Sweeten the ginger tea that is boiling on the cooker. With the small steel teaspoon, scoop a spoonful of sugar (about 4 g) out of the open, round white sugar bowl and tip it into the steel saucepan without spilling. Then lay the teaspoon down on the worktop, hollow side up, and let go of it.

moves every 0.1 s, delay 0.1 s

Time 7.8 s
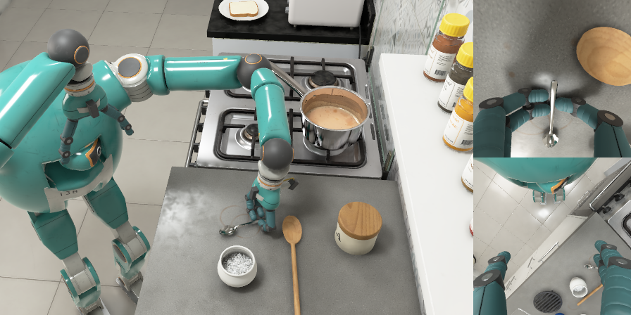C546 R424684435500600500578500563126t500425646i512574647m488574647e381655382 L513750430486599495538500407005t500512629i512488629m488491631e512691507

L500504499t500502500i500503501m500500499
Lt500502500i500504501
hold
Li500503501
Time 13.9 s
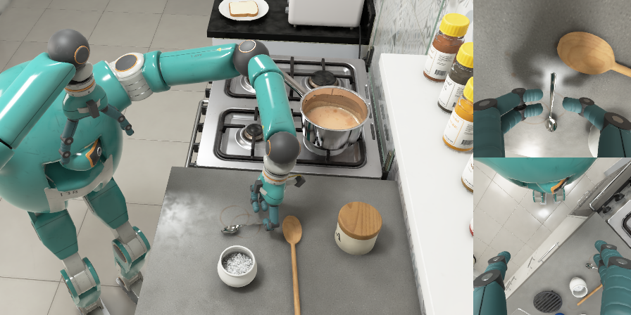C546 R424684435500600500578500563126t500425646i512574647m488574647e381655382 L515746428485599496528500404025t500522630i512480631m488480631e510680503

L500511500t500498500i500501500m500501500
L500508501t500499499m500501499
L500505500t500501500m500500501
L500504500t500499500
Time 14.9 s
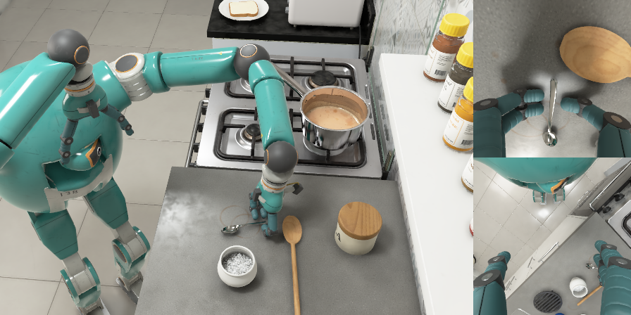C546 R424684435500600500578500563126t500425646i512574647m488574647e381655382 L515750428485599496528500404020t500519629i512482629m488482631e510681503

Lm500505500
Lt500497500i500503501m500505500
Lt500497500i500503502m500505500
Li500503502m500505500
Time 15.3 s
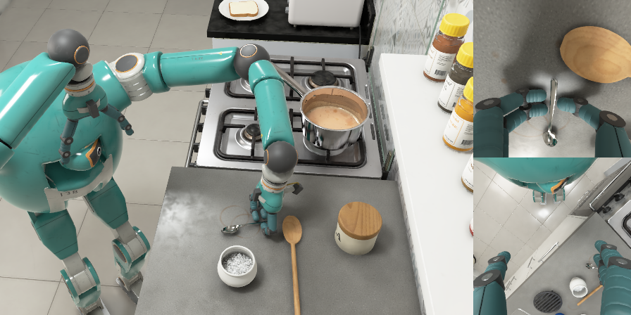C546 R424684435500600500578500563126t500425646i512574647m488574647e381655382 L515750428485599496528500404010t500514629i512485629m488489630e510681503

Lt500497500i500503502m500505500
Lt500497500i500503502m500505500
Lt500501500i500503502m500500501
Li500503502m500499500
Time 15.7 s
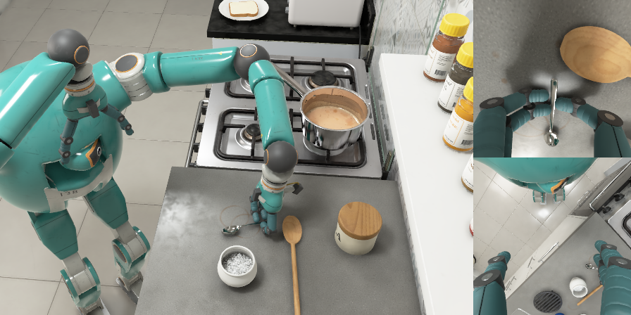C546 R424684435500600500578500563126t500425646i512574647m488574647e381655382 L515750428485599496528500404005t500513629i512489629m488492631e510681503

Li500504501
hold
Li500503501
Li500503502
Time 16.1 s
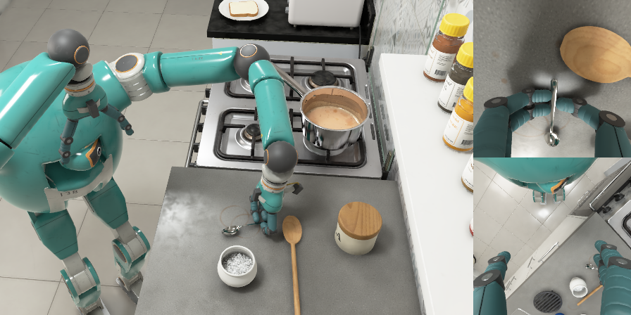C546 R424684435500600500578500563126t500425646i512574647m488574647e381655382 L515750428485599496528500404005t500514629i512492629m488491631e510681503

hold
Lt500499500i500498501m500501499
Lt500497499i500499501m500502499
hold
Li500500501
hold
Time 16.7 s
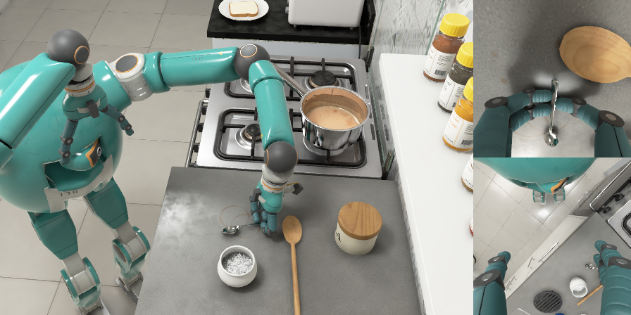C546 R424684435500600500578500563126t500425646i512574647m488574647e381655382 L515750428485599496528500404003t500512629i512492629m488492630e510681503

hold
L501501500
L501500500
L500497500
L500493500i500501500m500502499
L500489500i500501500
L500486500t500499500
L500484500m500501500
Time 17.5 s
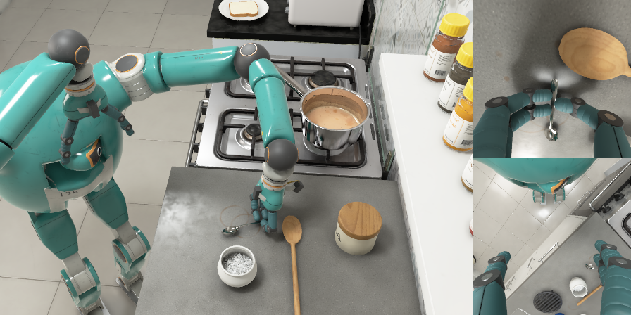C546 R424684435500600500578500563126t500425646i512574647m488574647e381655382 L515747428485599496528500404002t500512628i512492630m488493630e510680504

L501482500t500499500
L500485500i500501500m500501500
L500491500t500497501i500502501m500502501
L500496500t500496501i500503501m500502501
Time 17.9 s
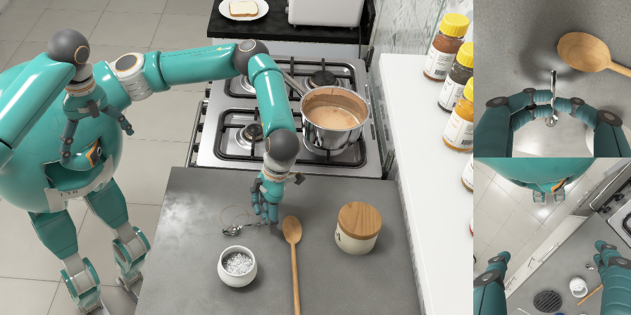C546 R424684435500600500578500563126t500425646i512574647m488574647e381655382 L515740428485599496528500404000t500510629i512493630m488494630e509678504

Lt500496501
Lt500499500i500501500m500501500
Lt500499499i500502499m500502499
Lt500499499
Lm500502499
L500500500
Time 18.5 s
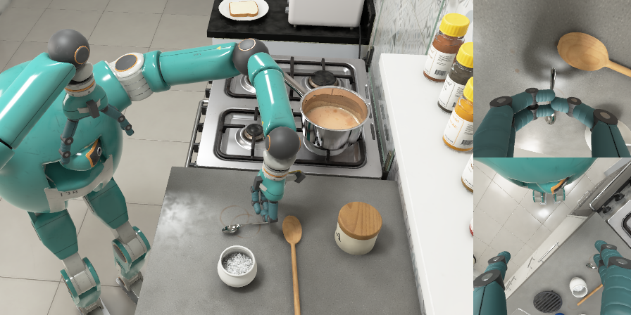C546 R424684435500600500578500563126t500425646i512574647m488574647e381655382 L515740428485599496528500404000t500507629i512496630m488497630e509678504

L500501500t500500499i500499500m500499500
L500502500t500506500i500493500m500493500
L499504500t500512501i500487500m500487500
L498506500t500512501i500487500m500486500
L498509500
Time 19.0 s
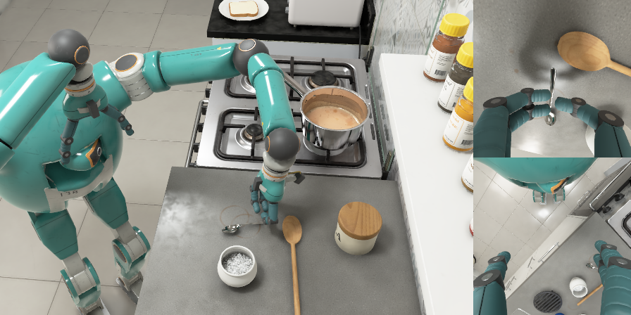C546 R424684435500600500578500563126t500425646i512574647m488574647e381655382 L515741428485599496528500404014t500517630i512486630m488486630e509678504

L498510500
L498511500
L498511500
L499511500
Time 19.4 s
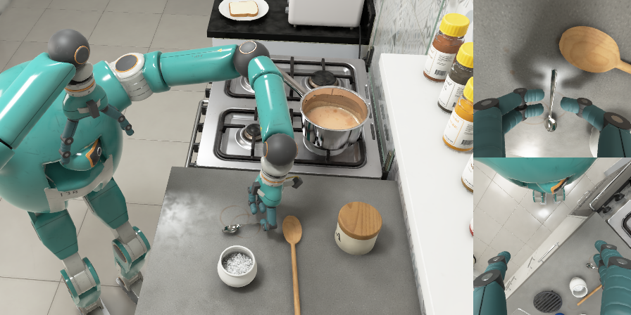C546 R424684435500600500578500563126t500425646i512574647m488574647e381655382 L514746428485599496528500404022t500520630i512482630m488481630e510680504

L500510500
L500510500
L500509500
L500506500
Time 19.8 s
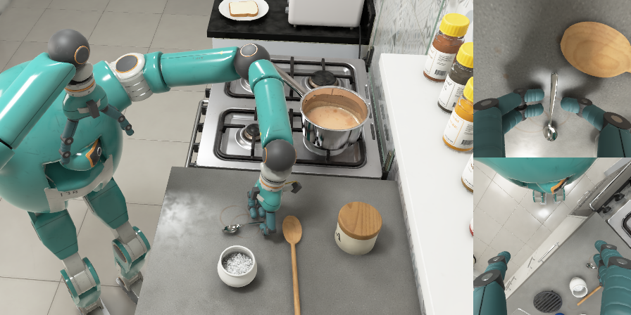C546 R424684435500600500578500563126t500425646i512574647m488574647e381655382 L514750428485599496528500404022t500520630i512482630m488481630e510681504

L500504500
Li500499501
hold
Li500499502
hold
Lt500499500
Lt500495500i500503502m500505500
hold
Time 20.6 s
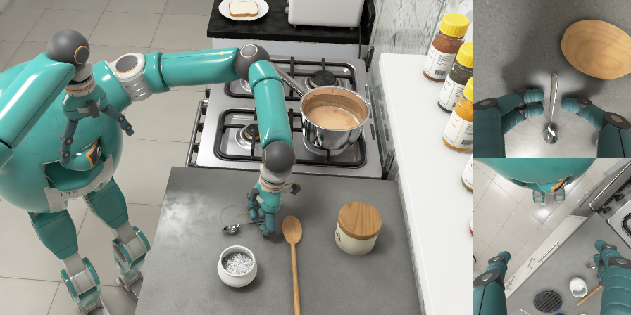C546 R424684435500600500578500563126t500425646i512574647m488574647e381655382 L514750428485599496528500404021t500520629i512482629m488481630e510682504

Lt500496500i500503501
Lt500497500i500504501m500505500
Lt500497500m500505500
Lt500497500i500503501m500505500
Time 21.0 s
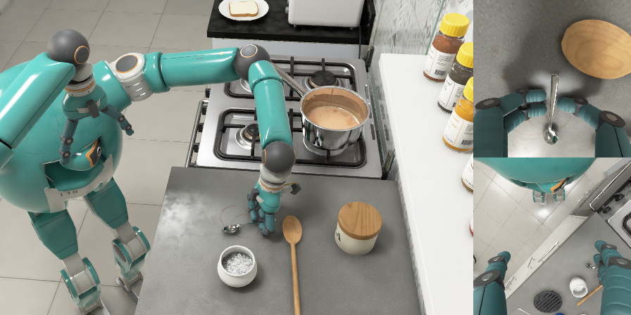C546 R424684435500600500578500563126t500425646i512574647m488574647e381655382 L514750428485599496528500404011t500514629i512486629m488487630e510682504

Lt500497500i500503502m500505500
Lt500497500m500505500
Lt500501500i500503501m500499500
Li500504501m500499500
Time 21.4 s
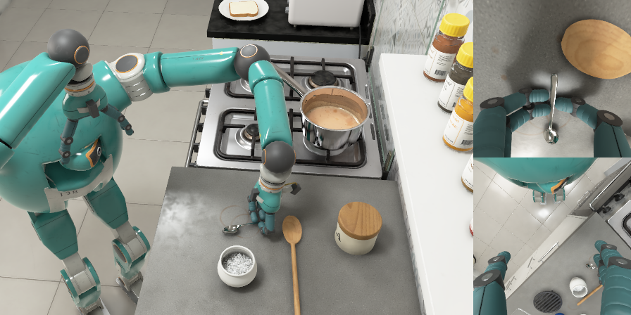C546 R424684435500600500578500563126t500425646i512574647m488574647e381655382 L514750428485599496528500404004t500512630i512489629m488492631e510682504

hold
Li500501501
Lt500498499i500499501m500502499
Lt500497499
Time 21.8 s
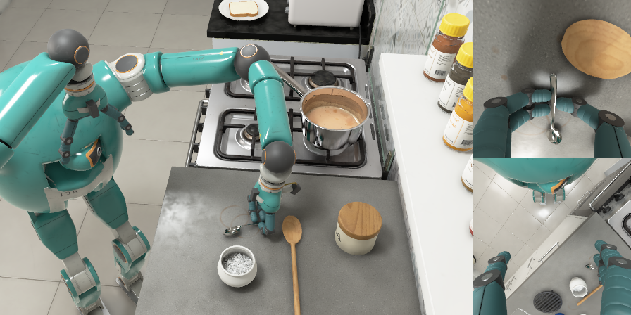C546 R424684435500600500578500563126t500425646i512574647m488574647e381655382 L514750428485599496528500404005t500513629i512491629m488491631e510682504

hold
hold
L500502500i500500501
L500501500
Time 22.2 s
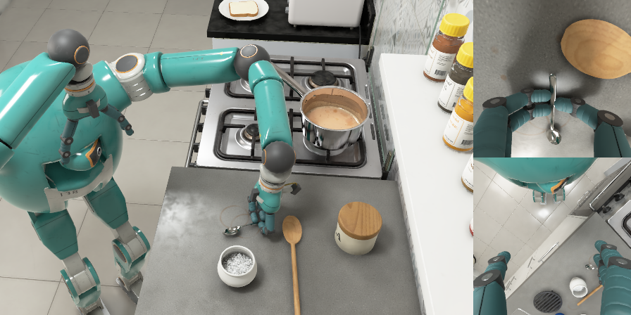C546 R424684435500600500578500563126t500425646i512574647m488574647e381655382 L514750428485599496528500404004t500512629i512490629m488492630e510682504

L500500500
L500499500m500502499
L500498500i500501500
L500497500500499500500
L501497500m500501500
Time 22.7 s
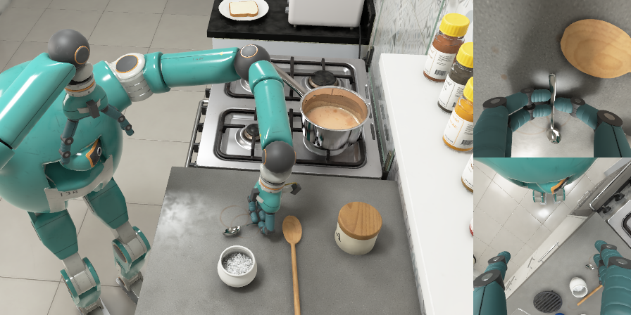C546 R424684435500600500578500563126t500425646i512574647m488574647e381655382 L514750428485599496528500404003t500511629i512490630m488492630e510681504

L500497500
L500497500
L500496500t500499500
L500495500
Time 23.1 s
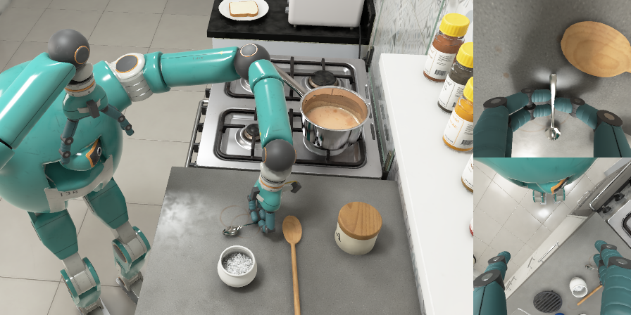C546 R424684435500600500578500563126t500425646i512574647m488574647e381655382 L514748428485599496529500404002t500511629i512491630m488492630e510681504

L500494500m500502499
L500493500
L500493500
L500494500
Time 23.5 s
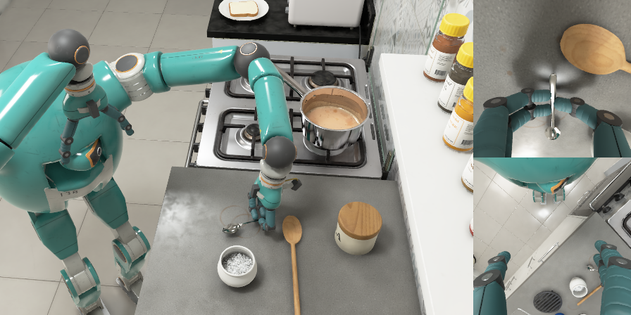C546 R424684435500600500578500563126t500425646i512574647m488574647e381655382 L514746428485599496529500404002t500511629i512491630m488493630e510680504

L500496500
L500498500
L500499500
hold
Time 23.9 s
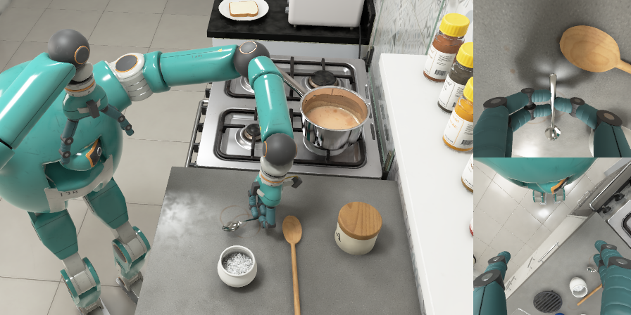C546 R424684435500600500578500563126t500425646i512574647m488574647e381655382 L514744428485599496529500404002t500511629i512491630m488493630e510680504

hold
L500497500
L500494499
L500487497500501497500
L501481494500502494500
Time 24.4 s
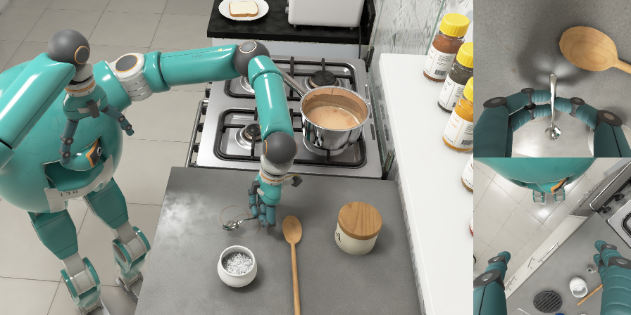C546 R424684435500600500578500563126t500425646i512574647m488574647e381655382 L514742428485599496529500404002t500511629i512491630m488493630e509678504

L502473489501503490500
L502468486503502486500e491479483
L502464483504501483500
L501464481505501481500
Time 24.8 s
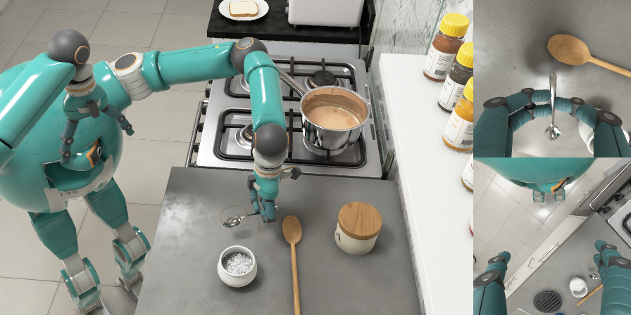C546 R424684435500600500578500563126t500425646i512574647m488574647e381655382 L515730423502600498526498403002t500511629i512491630m488493630e506671497

L500468480506500481500
L500474481506499481500
L499481481506498481500
L498486480506498481500
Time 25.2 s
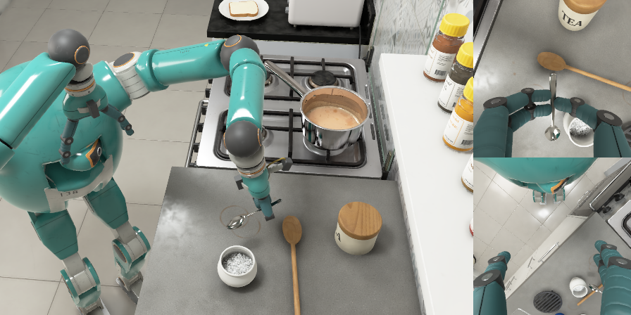C546 R424684435500600500578500563126t500425646i512574647m488574647e381655382 L516717415529595507525499403002t500511629i512491630m488493630e499664484

L497489479507499481500
L496490479507499481500
L495492479507498481500
L495493479507499481500
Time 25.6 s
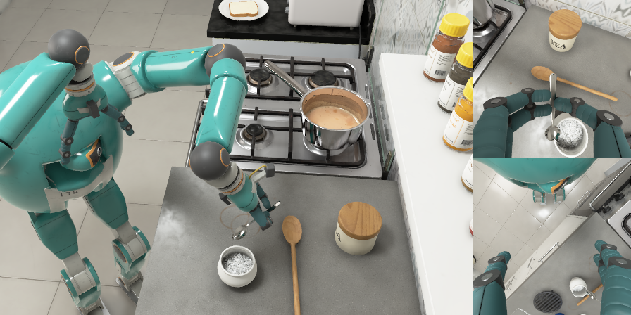C546 R424684435500600500578500563126t500425646i512574647m488574647e381655382 L515712406554582517528501404002t500511629i512491630m488493630e489662469

L495495481506499483500e472497469
L496496484505499486500e472495474
L498497488504499489500
L498499493502500493500
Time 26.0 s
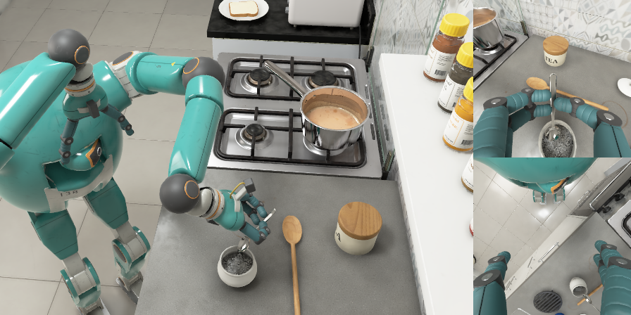C546 R424684435500600500578500563126t500425646i512574647m488574647e381655382 L514709399572565524530503405002t500511629i512491630m488493630e478661458

L499500497
hold
L500500500
hold
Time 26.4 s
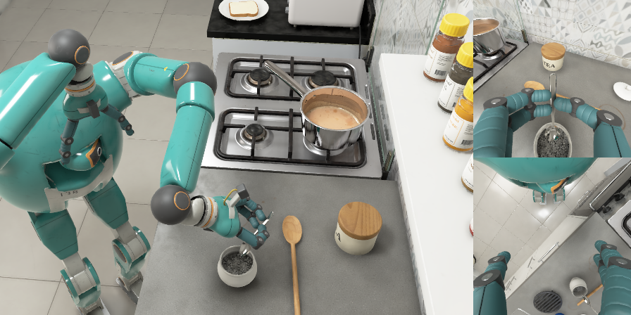C546 R424684435500600500578500563126t500425646i512574647m488574647e381655382 L513709397574562525530502405002t500511629i512491630m488493630e477661456

L500501500500500499500
L499503500501501497500
L497505499502501493500
L496510498504501489500
L495515497505502487500
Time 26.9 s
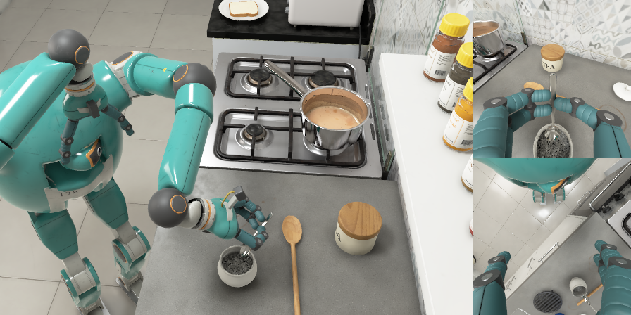C546 R424684435500600500578500563126t500425646i512574647m488574647e381655382 L513710397579556525529502404002t500511629i512491630m488493630e476663454

L495520497504502489500
L497521499502500493500
L498521500
L499519500499500502500
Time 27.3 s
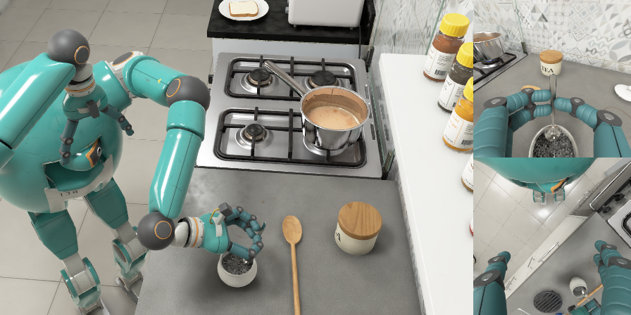C546 R424684435500600500578500563126t500425646i512574647m488574647e381655382 L511718397586544527528503404002t500511629i512491630m488493630e474668450

L499516499497500507500
L498513499495500512500
L497509499494500515500
L497507499494500516500
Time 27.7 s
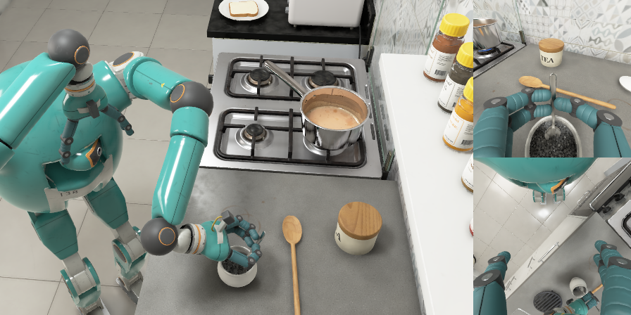C546 R424684435500600500578500563126t500425646i512574647m488574647e381655382 L510725396580555524528502404002t500511629i512491630m488493630e477669452

L500507500494500517500
L502506501494500517500
L503504501493500517500
L504501501493500516500
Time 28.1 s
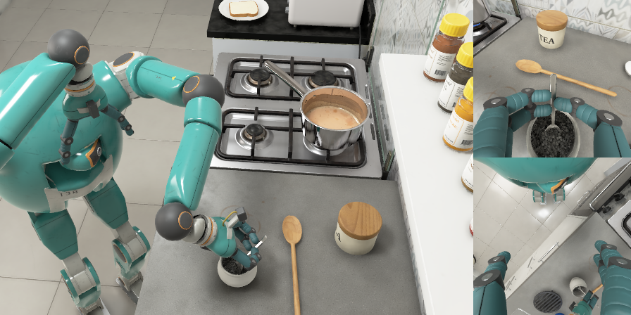C546 R424684435500600500578500563126t500425646i512574647m488574647e381655382 L510728396564575519528500404002t500511629i512491629m488493630e484669458

L504495502494500514500
L504491502495500512500
L505491502496500512500t500498499i500500501
L507495503496500512500
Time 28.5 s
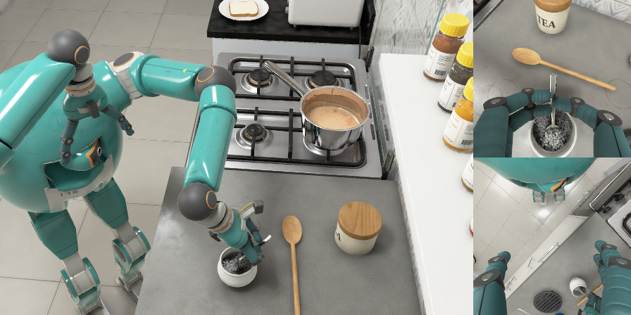C546 R424684435500600500578500563126t500425646i512574647m488574647e381655382 L511727397548587512528497404002t500511629i512491629m488493630e489668465

L508500503494500514500
L508504503493500515500
L508506503493500516500
L508507503494500517500
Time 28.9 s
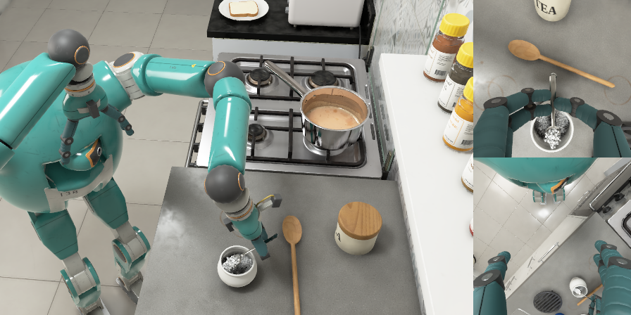C546 R424684435500600500578500563126t500425646i512574647m488574647e381655382 L514727398528596504529495404002t500511629i512491630m488493630e495671471

L507507503494500517500
L506506502493500517500
L506503502493500517500
L505500502494500516500
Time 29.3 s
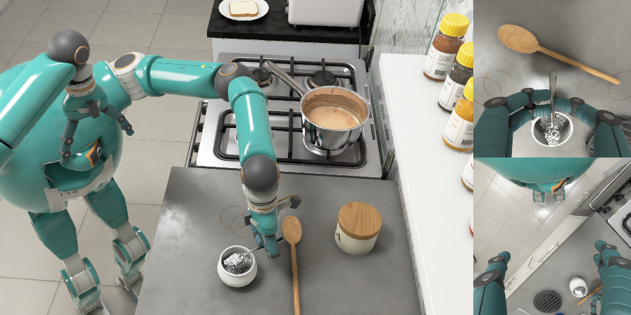C546 R424684435500600500578500563126t500425646i512574647m488574647e381655382 L516730398503600494531494405002t500511629i512491630m488493630e500676475

L504498502495500513500
L502498501496500509500
L501498500498500505500
L500499500499500502500
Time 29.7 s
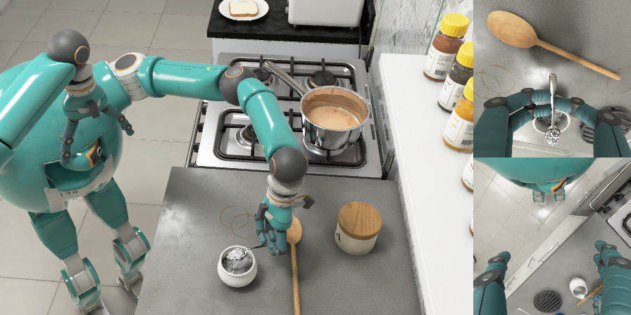C546 R424684435500600500578500563126t500425646i512574647m488574647e381655382 L517729399486598488532493405002t500511629i512491630m488493630e501679476

hold
hold
hold
hold
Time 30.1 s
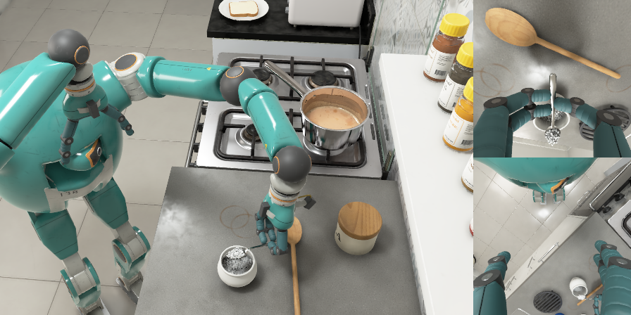C546 R424684435500600500578500563126t500425646i512574647m488574647e381655382 L517729399485598487532492405002t500511629i512491630m488493630e501679477

L502498505500499500500
L504496511500498500500
L508493521500495501500
L511490530500493501500e509490532
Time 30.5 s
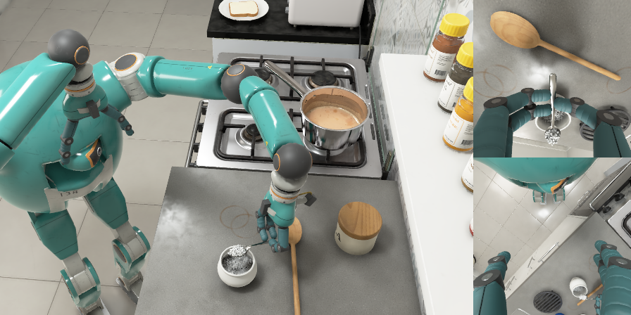C546 R424684435500600500578500563126t500425646i512574647m488574647e381655382 L519728402485598487534492406002t500511629i512491630m488493630e503678482

L514487537499491502500
L516485542499490502500
L517484544499490502500
L516485545500490502500
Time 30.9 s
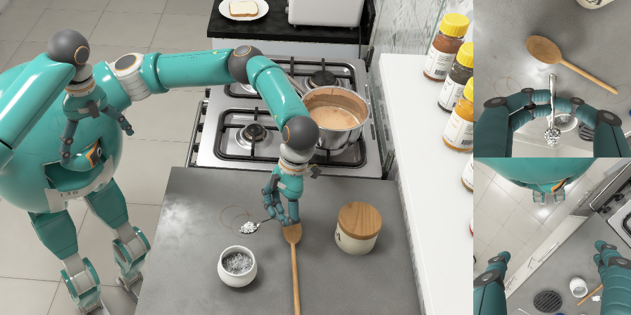C546 R424684435500600500578500563126t500425646i512574647m488574647e381655382 L525722418486598483546492412002t500511629i512491630m488493630e508674500

L516485545500490502500
L516484545500489501500
L516484544499489501500
L515485544499490501500
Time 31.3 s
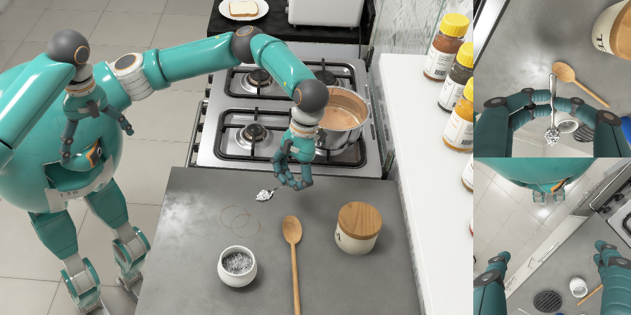C546 R424684435500600500578500563126t500425646i512574647m488574647e381656382 L532716438487597480560492420002t500511629i512491630m488493630e508673518

L515485544500490501500
L516486545500489501500
L516489546499488501500
L516493546499489500500
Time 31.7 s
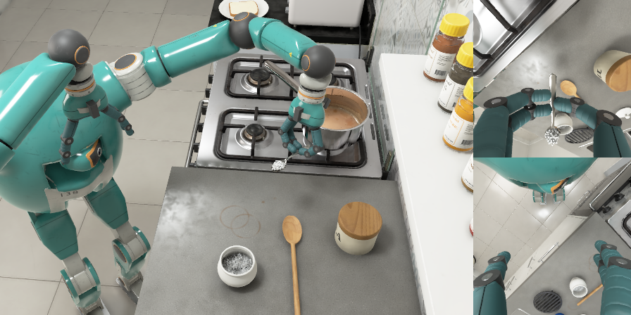C546 R424684435500600500578500563126t500425646i512574647m488574647e381656382 L539709457489597477572492431002t500511629i512491630m488493630e505673533

L516497548499488499500i500501499
L516499548499488499500
L517500549499488499500
L517501549499488499500
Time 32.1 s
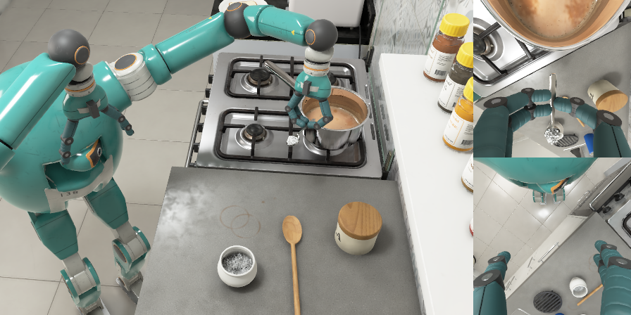C546 R424684435500600500578500563126t500425646i512574647m488574647e381656382 L546708477494596473583490445002t500511629i512491630m488493630e500675547

L517501549498487499500
L516500549498487498500
L516500548499487498500
L516500547500487498500
